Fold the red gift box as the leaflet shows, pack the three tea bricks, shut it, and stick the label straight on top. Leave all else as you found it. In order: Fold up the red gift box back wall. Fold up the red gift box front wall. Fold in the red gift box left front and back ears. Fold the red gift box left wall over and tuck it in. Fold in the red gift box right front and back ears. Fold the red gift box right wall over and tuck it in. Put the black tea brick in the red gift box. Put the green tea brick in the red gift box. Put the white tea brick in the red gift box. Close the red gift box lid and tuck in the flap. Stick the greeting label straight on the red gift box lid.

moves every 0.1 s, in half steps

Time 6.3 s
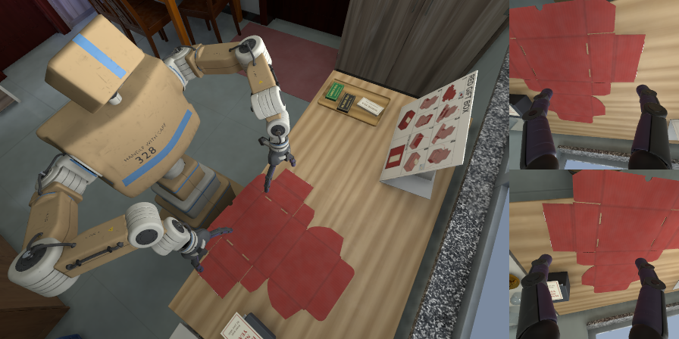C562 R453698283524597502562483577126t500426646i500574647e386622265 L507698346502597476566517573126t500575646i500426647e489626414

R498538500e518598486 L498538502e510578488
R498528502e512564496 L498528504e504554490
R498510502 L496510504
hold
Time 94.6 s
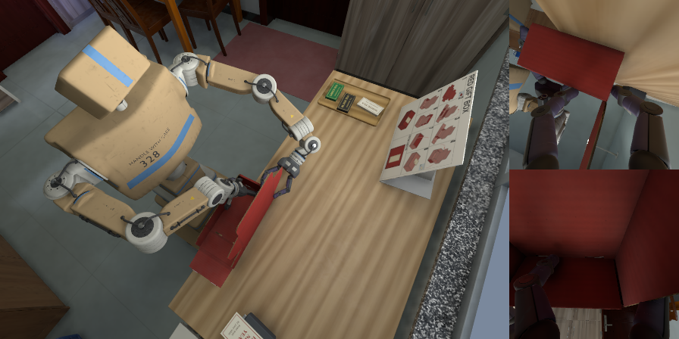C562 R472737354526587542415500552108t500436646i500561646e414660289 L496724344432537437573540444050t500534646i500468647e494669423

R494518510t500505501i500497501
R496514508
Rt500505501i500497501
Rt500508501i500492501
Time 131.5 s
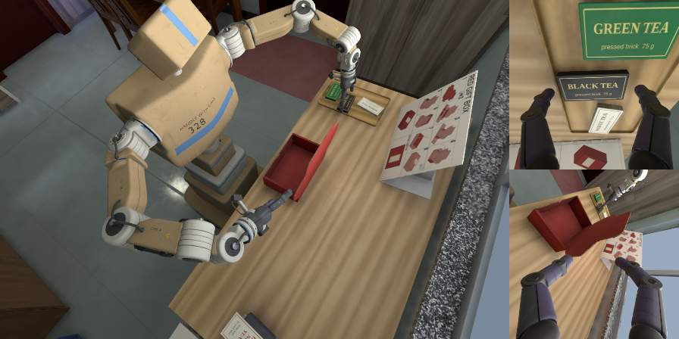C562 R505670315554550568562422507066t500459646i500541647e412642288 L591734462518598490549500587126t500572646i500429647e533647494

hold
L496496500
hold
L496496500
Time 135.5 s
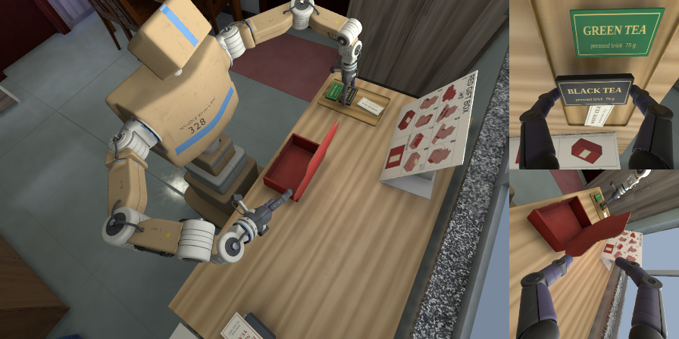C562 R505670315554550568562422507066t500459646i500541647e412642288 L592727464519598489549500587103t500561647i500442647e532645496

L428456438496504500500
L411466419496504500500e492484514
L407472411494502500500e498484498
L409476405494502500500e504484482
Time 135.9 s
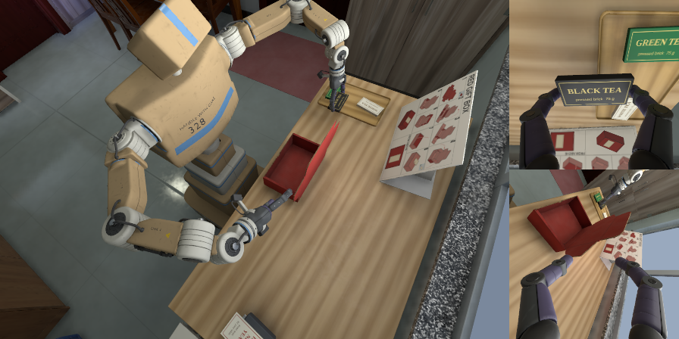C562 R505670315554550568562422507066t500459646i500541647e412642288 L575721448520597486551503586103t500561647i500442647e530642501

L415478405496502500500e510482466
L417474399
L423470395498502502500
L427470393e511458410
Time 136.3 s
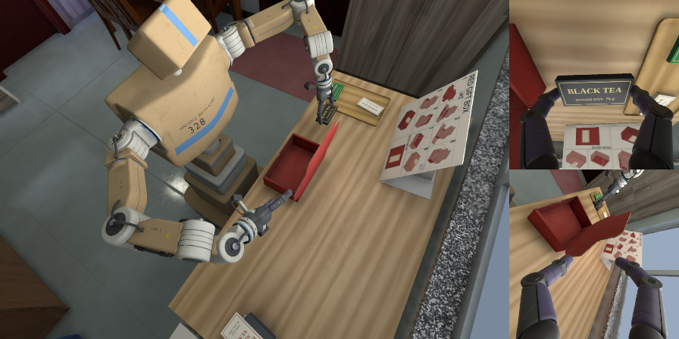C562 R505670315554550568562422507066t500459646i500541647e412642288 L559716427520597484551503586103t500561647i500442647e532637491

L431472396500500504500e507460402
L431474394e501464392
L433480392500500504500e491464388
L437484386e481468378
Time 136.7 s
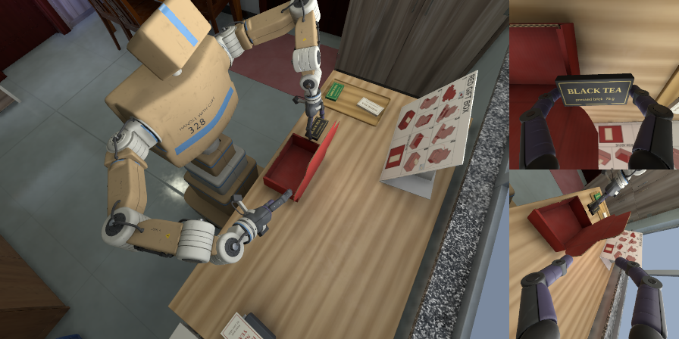C562 R505670315554550568562422507066t500459646i500541647e412642288 L545712405518597485551504586103t500561647i500442647e532629470

L445486386502502502500e473482376
L449490382502504500500e465496372
L453492382504504500500e453502372
L459496392
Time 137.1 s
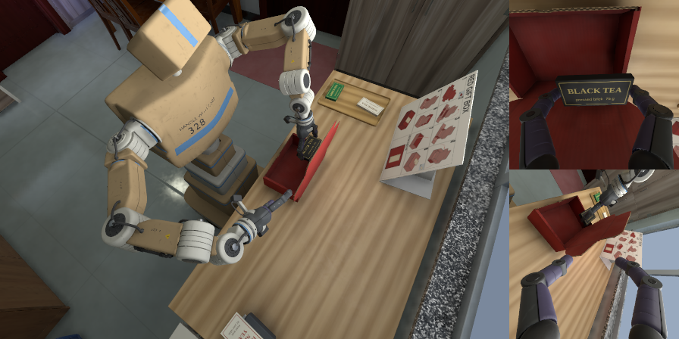C562 R505670315554550568562422507066t500459646i500541647e412642288 L535710380517598488553501585103t500561647i500442647e525626444

L465502408502502500500
L474508434502502498500
L484512458
L494510482
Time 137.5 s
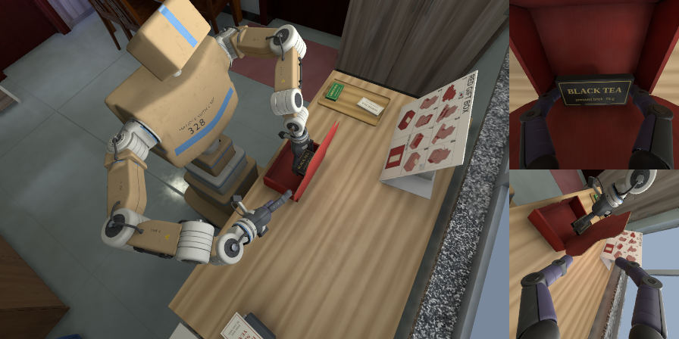C562 R505670314554549568562422507066t500459646i500541647e412642288 L531713367518598489553500585103t500561647i500442647e516629428

L498502496
hold
hold
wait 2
L500498504
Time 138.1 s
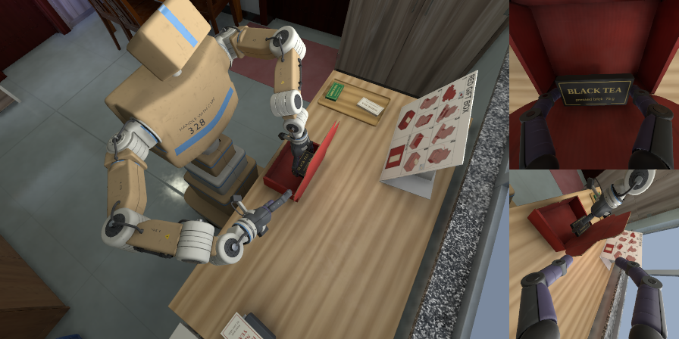C562 R505670315554549568562422507066t500459646i500541647e412642288 L531713367518598489553500585103t500561647i500442647e515630427

R500498506 L502498508
hold
hold
hold
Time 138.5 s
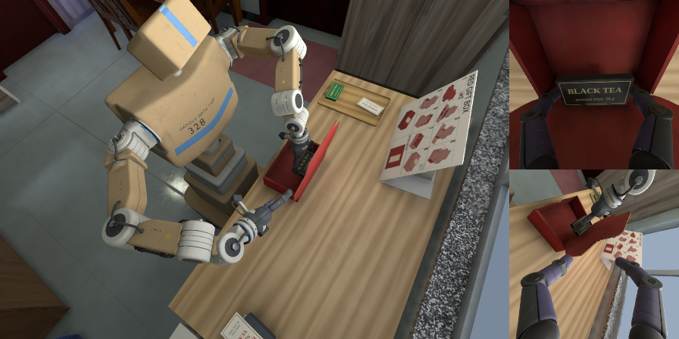C562 R505670315554550568562422507066t500459646i500541647e412642288 L531713367518598489553500585103t500561647i500442647e516630427

R498496504 L498500502
L498512504
L498530504
L500552504
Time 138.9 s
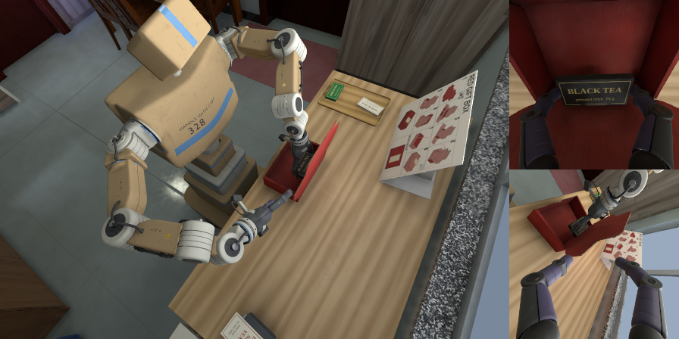C562 R505670315554549568562422507066t500459646i500541647e412642288 L531717367518598489553500585103t500561647i500442647e516632427

L500568502
L498572504
L498564504
L498546504
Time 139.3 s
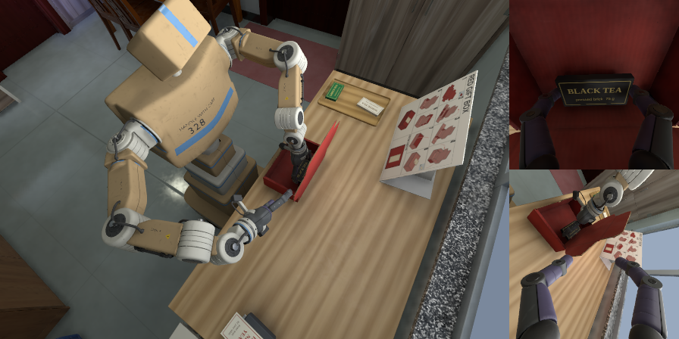C562 R505670315554550568562422507066t500459646i500541647e412642288 L531732367518598489553500585103t500561647i500442647e518641425

L498530504
L498520504
L500516504t500474501i500540498e496506494
Lt500491501i500514501e494502494
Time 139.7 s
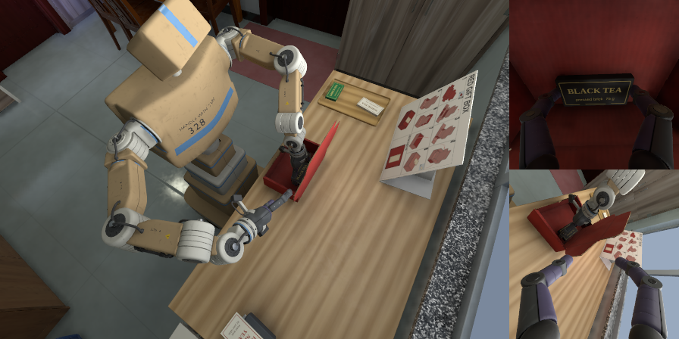C562 R505670315554549568562422507066t500459646i500541647e412642288 L531737367518598489553500585104t500562647i500442647e518644424

Lt500501500i500499500
Lt500503500i500497500
Lt500505500i500495500
Lt500507500i500492500
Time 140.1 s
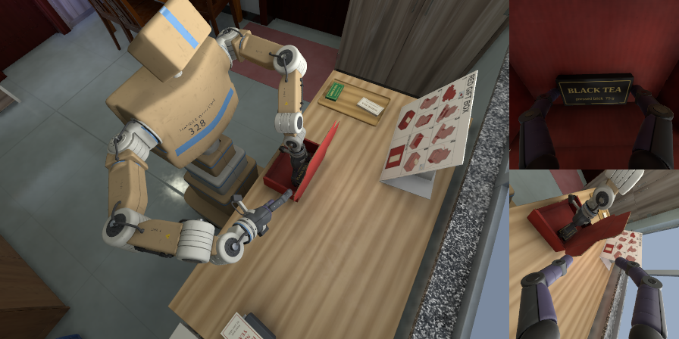C562 R505670315554549568562422507066t500459646i500541647e412642288 L531736367518598489553500585113t500566646i500437647e518644424

Lt500504500
hold
L498498502t500499500
Li500501500
Li500501500
hold
L500498504
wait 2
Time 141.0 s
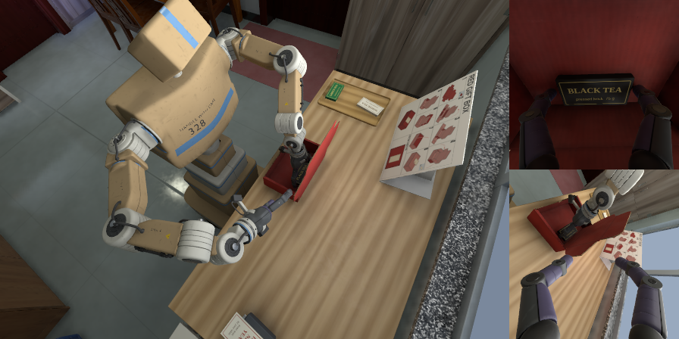C562 R505670315554549568562422507066t500459646i500541647e412642288 L531737367518598489553500585120t500569646i500432647e518644424

L498480504
L498458504
L498430502
L500414506t500499500
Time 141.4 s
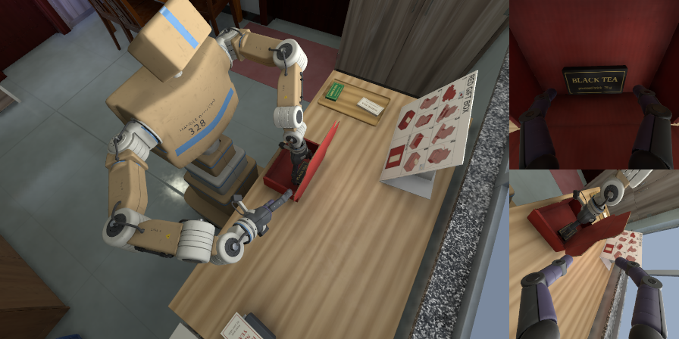C562 R505670315554549568562422507066t500459646i500541647e412642288 L531727367518598488553500584120t500569646i500432647e518639426

L504410524498500502500
L512420548496498502500
L521448584494496504500e543462588
L529478612492496506500e555480616
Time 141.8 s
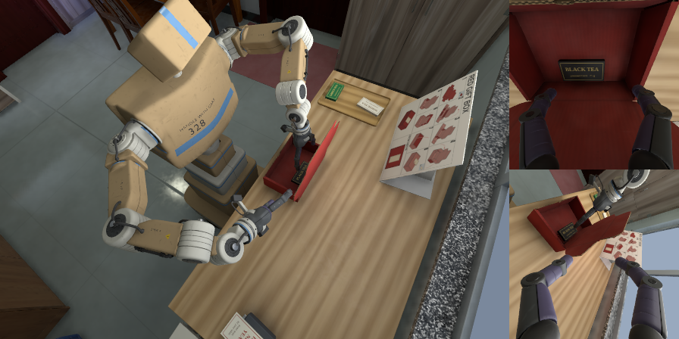C562 R505670315554549568562422507066t500459646i500541647e412642288 L534713379517597485552504585119t500568646i500432646e522629437

L535496628492496508500
L537502630492496506500
L539502630494496506500
L539502626496498504500
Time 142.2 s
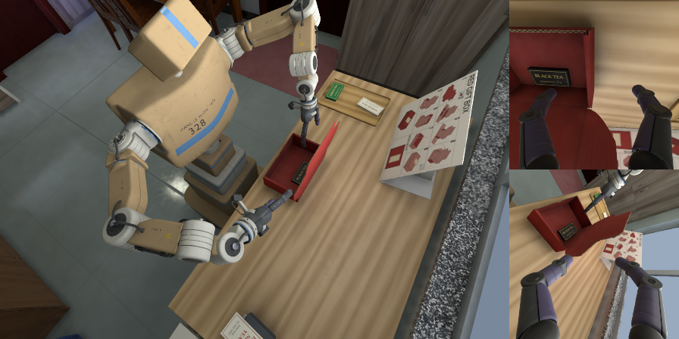C562 R505670315554549568562422507066t500459646i500541647e412642288 L542714404514597480550511586119t500568646i500432646e532630467

L545506624496498502500e501516624
L549510622496500498500
L551514616
L555514618502500500500
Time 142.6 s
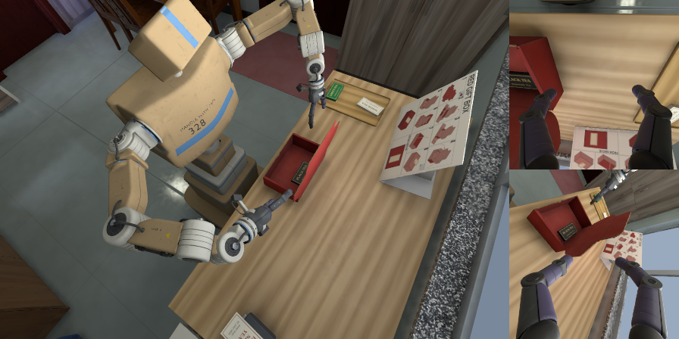C562 R505670315554550568562422507066t500459646i500541647e412642288 L552716429514596477550513586119t500568646i500432646e531634493

L557506616506500504500
L559498614510500506500
L561492614514500508500e488498524
L561490610516500508500
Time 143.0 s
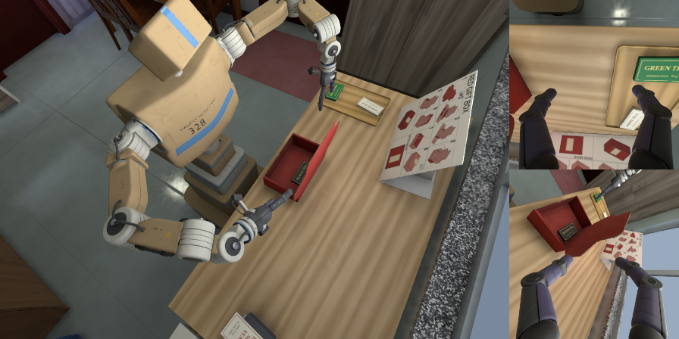C562 R505670315554550568562422507066t500459646i500541647e412642288 L565717453509598483550510586119t500568646i500432646e526638506

L561488608518500508500
L559488606520500508500
L557492598520500508500
L547500580518502506500
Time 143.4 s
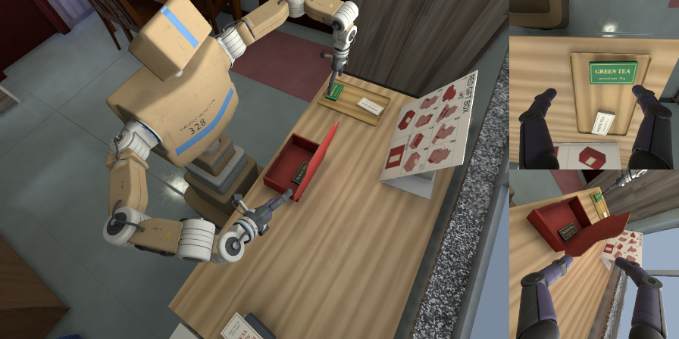C562 R505670315554550568562422507066t500459646i500541647e412642288 L577716474502600494550504587119t500568646i500432646e528636503

L534510556514502504500
L520514532510500502500
L508510514
hold
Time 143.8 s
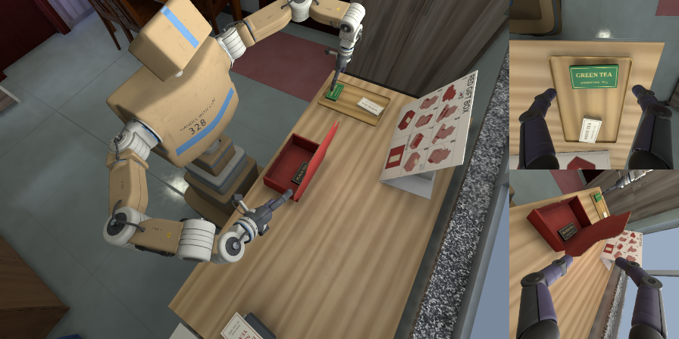C562 R505670315554550568562422507066t500459646i500541647e412642288 L581719481500600499550501586119t500568646i500432646e530637497

hold
hold
hold
hold
R496498500 L496496498
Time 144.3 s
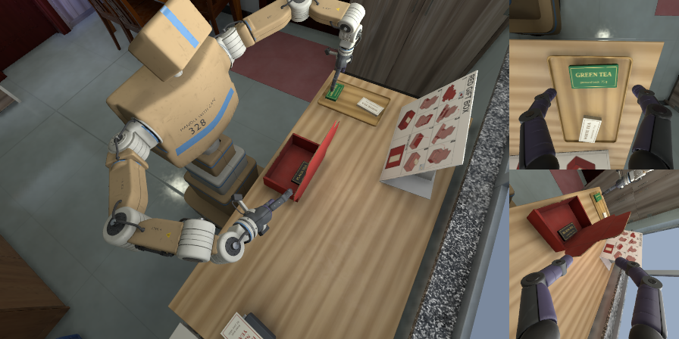C562 R505670315554550568562422507066t500459646i500541647e412642288 L581719481500600500550500587119t500568646i500432646e530637497

R494498498 L494496496
L494496496
hold
hold
L496500500
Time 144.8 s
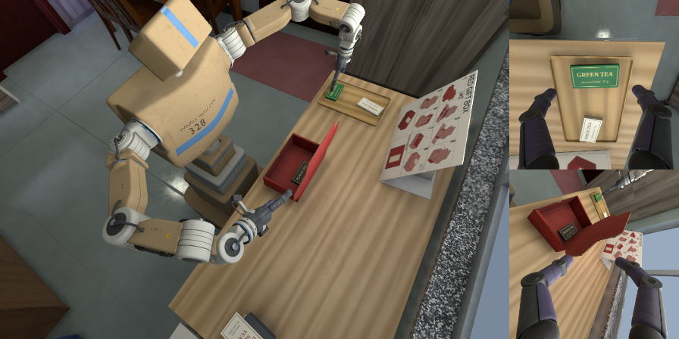C562 R505670315554550568562422507066t500459646i500541647e412642288 L580719480500600500550500587119t500568646i500432646e530637497

L496512500
L496530500
L496548500
L496560498
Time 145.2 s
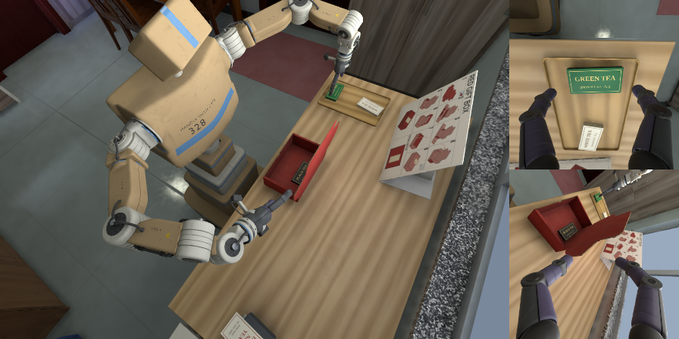C562 R505670315554550568562422507066t500459646i500541647e412642288 L580726480500600500550500587119t500568646i500432646e531641497

L496552498
L496538500
L496526500500502498500
L496520500
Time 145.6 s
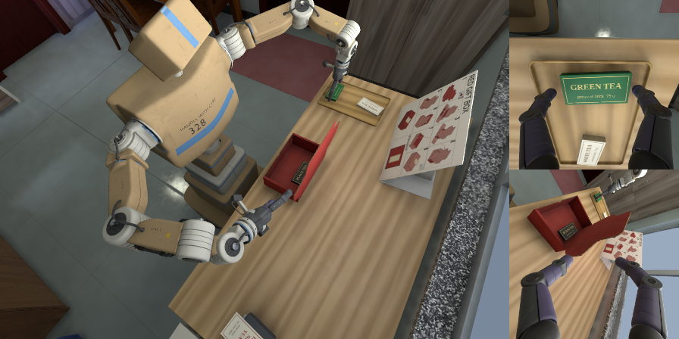C562 R505670315554550568562422507066t500459646i500541647e412642288 L580735480500600500551500586119t500568646i500432646e532645497

L496510500
hold
L498496500
Lt500495500i500505500
hold
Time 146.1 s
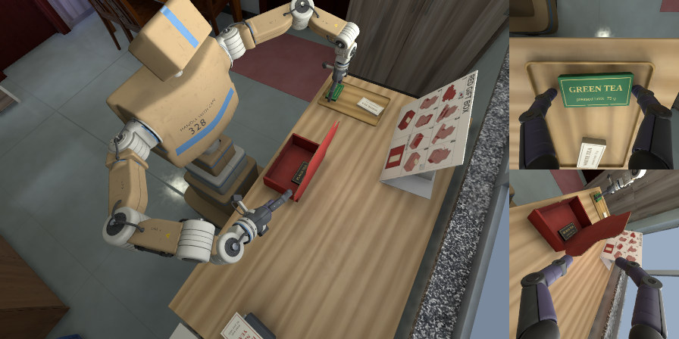C562 R505670315554550568562422507066t500459646i500541647e412642288 L580736480500600500551500586114t500565646i500435647e532646497

Li500505500
Lt500498500i500505500
Lt500498500i500505500
Lt500501500i500501500
Lt500489502i500518502
Lt500476502i500536500
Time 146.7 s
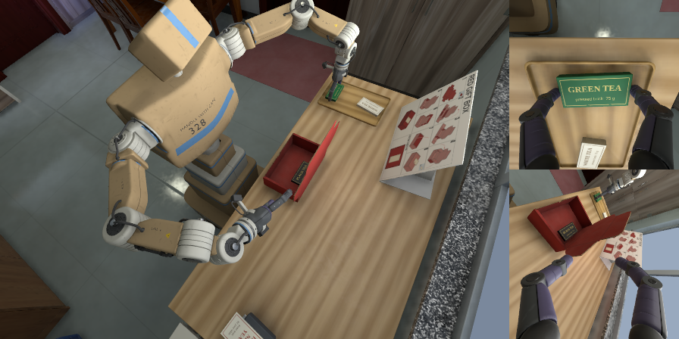C562 R505670315554550568562422507066t500459646i500541647e412642288 L580736480500600500551500586105t500562647i500441647e532646497

Lt500466500i500550495
Lt500467500
Lt500465499i500550493
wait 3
L496480500
L494462498
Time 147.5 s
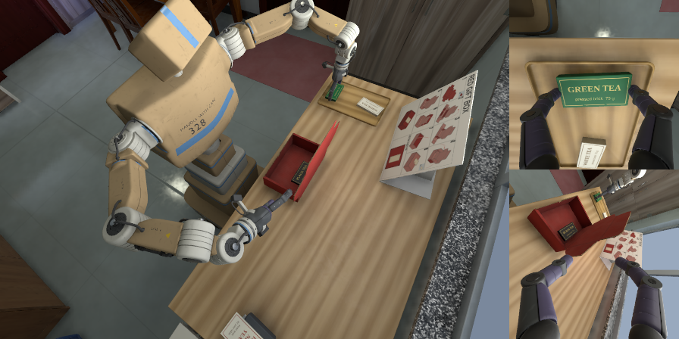C562 R505670315554550568562422507066t500459646i500541647e412642288 L580735480500600500551500586103t500561647i500441647e532646497

L486446488498500500500
L472442474
L448450448496500498500
L427462423492500498500
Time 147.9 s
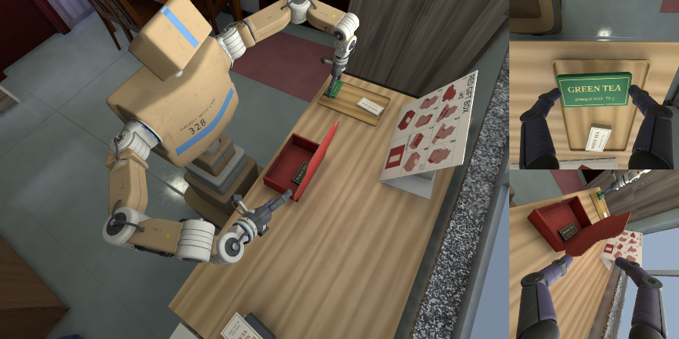C562 R505670315554550568562422507066t500459646i500541647e412642288 L575725474501600499551501586103t500561647i500441647e529641501

L413472409490500498500
L411478403492500500500
L413480399494500500500e506480476
L417476397494500502500e510464456
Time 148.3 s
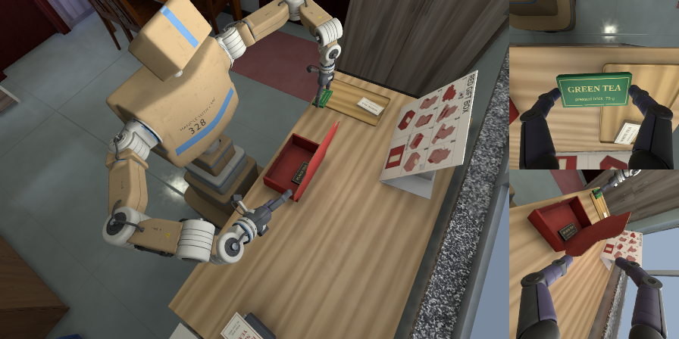C562 R505670315554550568562422507066t500459646i500541647e412642288 L559721455504600494551504586103t500561647i500441647e528639503

L419470395e514462438
L423468393e517464426
L423470391e515464412
L425470389e507454402
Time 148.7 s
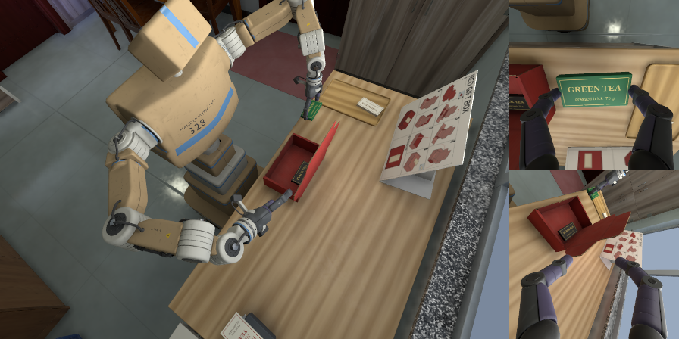C562 R505670315554550568562422507066t500459646i500541647e412642288 L543715434503600492551505586103t500561647i500441647e531631490

L431474388500500502500e501458390
L435480384e495470378
L441486382502502504500e489484372
L447488378504502504500e479490366
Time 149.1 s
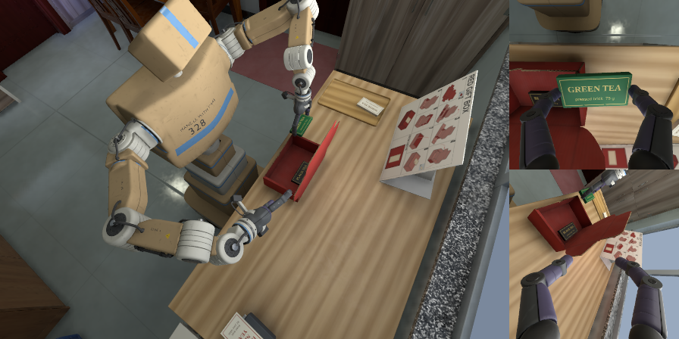C562 R505670315554550568562422507066t500459646i500541647e412642288 L530711410503600494551504586103t500561647i500441647e530624466

L451490378506504502500e465494364
L455494382506504502500
L459496390504504502500
L467500406502502502500
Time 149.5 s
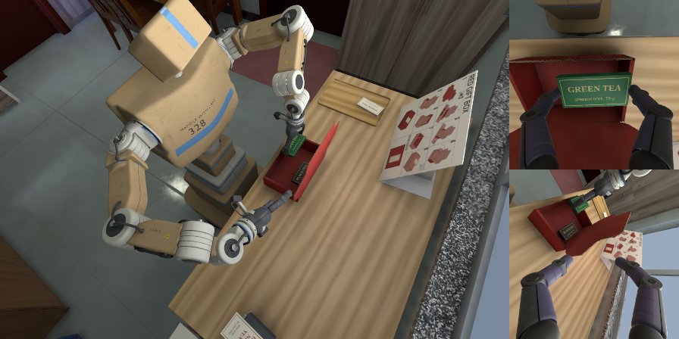C562 R505670314554549568562422507066t500459646i500541647e412642288 L521710385500600499553501585103t500561647i500441647e521624439

L476508434502502500500
L486512460
L494508484
L498502496
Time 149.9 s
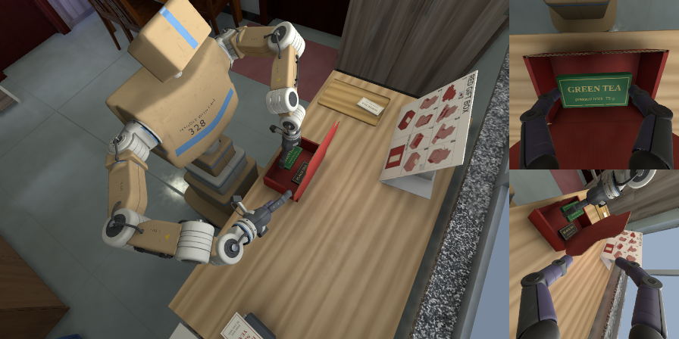C562 R505670314554550568562422507066t500459646i500541647e412642288 L518712375500600500554500584103t500561647i500441647e514627428

hold
hold
hold
hold
R500498506 L500496506
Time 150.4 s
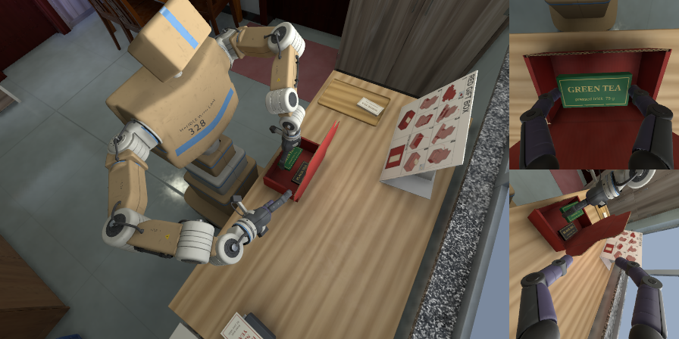C562 R505670314554549568562422507066t500459646i500541647e412642288 L518713375500600500554500584103t500561647i500441647e514627428

L502498510
R500496508
R498496506
hold
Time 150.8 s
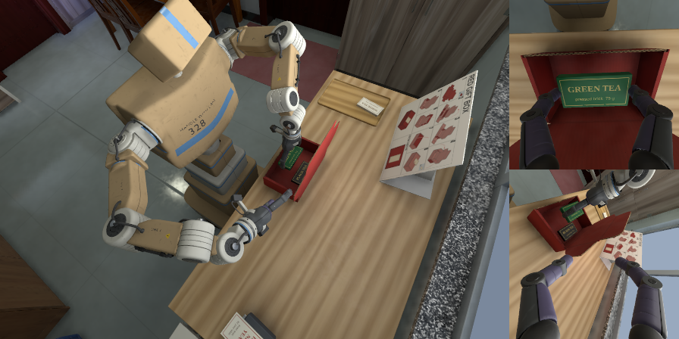C562 R505670315554550568562422507066t500459646i500541647e412642288 L518713375500600500554500584103t500561647i500441647e515627429

hold
L500512504
L500532504
L500554504
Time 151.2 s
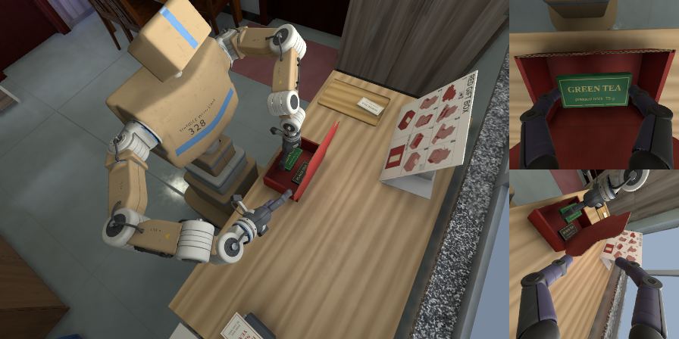C562 R505670315554549568562422507066t500459646i500541647e412642288 L518717375500600500554500584103t500561647i500441647e516629428

L498568502
L498570502
L498564502e502538486
L500546504
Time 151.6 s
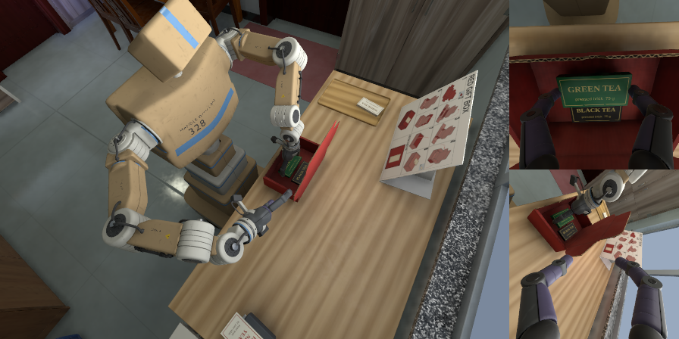C562 R505670315554550568562422507066t500459646i500541647e412642288 L518731375500600500554500584103t500561647i500441647e517638426

L500530504
L498522504
L498518504t500475501i500539498
Lt500491501i500513501
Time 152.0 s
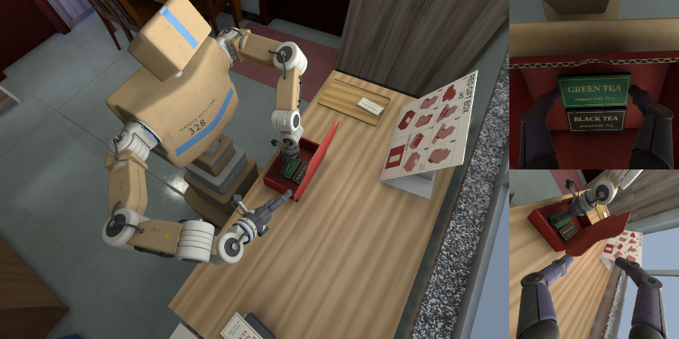C562 R505670315554549568562422507066t500459646i500541647e412642288 L518736375500600500554500584104t500561647i500441647e518641425

Lt500501500i500499500
L500498502t500503500i500497500
Lt500505500i500495500
Lt500507499i500492500
